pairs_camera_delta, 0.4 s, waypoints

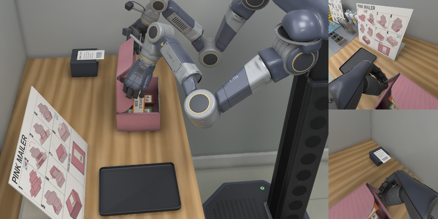R -126 -227 1757, -18 96 22, -50 -28 82, 0, tips 15 39 124, 21 52 125, 3 53 125, -13 48 122, -27 50 109. L -117 -66 1546, -21 46 86, 44 -74 50, 0, tips 15 -40 124, 20 -54 125, 4 -54 124, -13 -50 122, -27 -51 109. Base. Camera 1080, 1 -79 -61

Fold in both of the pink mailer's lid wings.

R: position x=+15 y=+18 z=-6 rotation rx=-8.4 ry=+9.5 rz=+11.9 thumb thumb_x=+4 thumb_y=+20 thumb_z=-8 index index_x=-1 index_y=-10 index_z=-4 middle middle_x=+1 middle_y=-7 middle_z=-3 ring ring_x=+0 ring_y=+0 ring_z=+0 little little_x=+0 little_y=+0 little_z=+0 | L: position x=+14 y=-2 z=+20 rotation rx=+8.0 ry=-14.4 rz=-5.3 thumb thumb_x=+3 thumb_y=-20 thumb_z=-8 index index_x=-1 index_y=+9 index_z=-4 middle middle_x=+0 middle_y=+6 middle_z=-2 ring ring_x=+0 ring_y=+0 ring_z=+0 little little_x=+0 little_y=-1 little_z=+0 | base forward=+0 left=+0 turn_left=+0.0
